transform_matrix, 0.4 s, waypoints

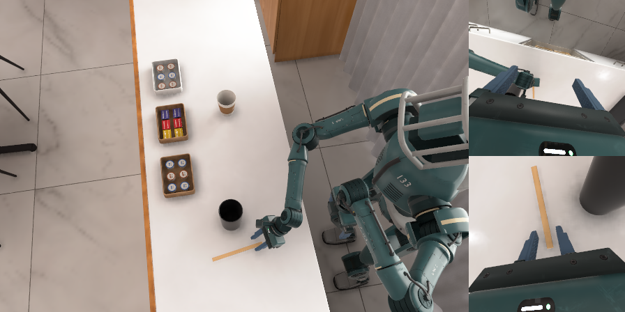R 565 76 910, 58 10 -81, 15 -99 -2, 36. L 331 122 1229, 0 0 -100, 0 100 0, 110. Camera 702 505 2515, -6 -45 -89, -99 16 -1
right matrix: 0.802 0.154 0.577 0.565 0.116 -0.988 0.103 0.076 0.586 -0.015 -0.811 0.910; gripper: 0.036
left matrix: -1.000 -0.002 0.000 0.331 -0.002 1.000 -0.002 0.122 0.000 -0.002 -1.000 1.229; gripper: 0.110

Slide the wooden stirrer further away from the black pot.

right matrix: 0.800 0.170 0.575 0.566 0.129 -0.985 0.112 0.077 0.586 -0.015 -0.810 0.893
